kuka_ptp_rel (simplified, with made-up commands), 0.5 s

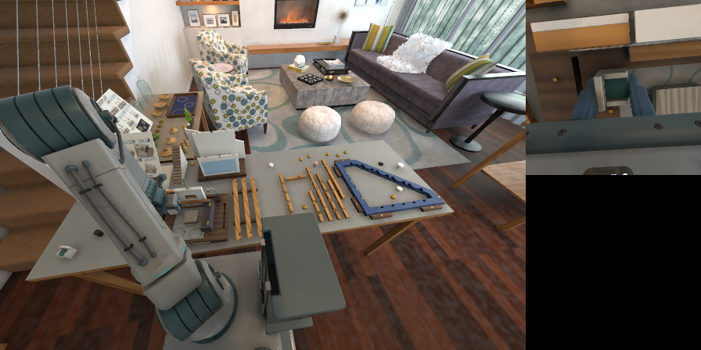R joints 58 30 0 130 -50 11 -98, 260 -374 57, -1 -25 -97, -100 2 0, 33. Torso joints 511. Base. Head -97 49. Camera -86 72 740, -8 -66 -75, -99 12 0

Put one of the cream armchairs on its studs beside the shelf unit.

PTP_REL {A1 -3.96, A2 1.51, A3 -4.37, A4 0.32, A5 -2.24, A6 -2.90, A7 2.67}
GRIP(0.4)
